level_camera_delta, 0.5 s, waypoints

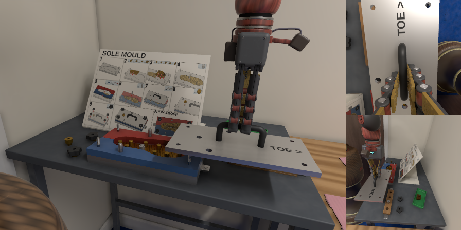R 150 168 418, 1 100 0, -28 0 -96, 13. Camera 320, 1 35 94, 100 -3 0

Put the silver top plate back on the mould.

R321498574501500501487
